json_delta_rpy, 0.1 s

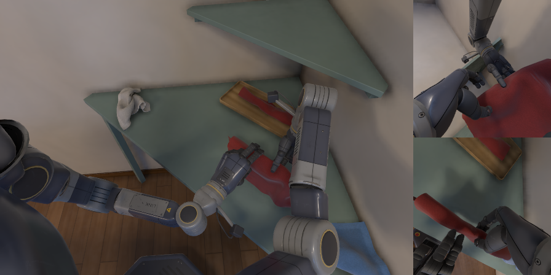R 546 -95 131, -71 0 -71, 71 1 -71, 14, tips 14 25 125, 24 54 126, 6 55 125, -10 42 56, -22 42 51. L 507 -40 150, 85 0 -53, -53 0 -85, 54, tips 15 -12 124, 23 -82 125, 6 -81 125, -10 -40 66, -22 -39 59. Base. Camera 163 -210 776, 41 42 -81, 67 -74 -5

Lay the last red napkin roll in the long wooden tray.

{"right": {"grip": 0.00}, "left": {"position": {"x": 3.5, "y": 0.0, "z": -1.5}}}
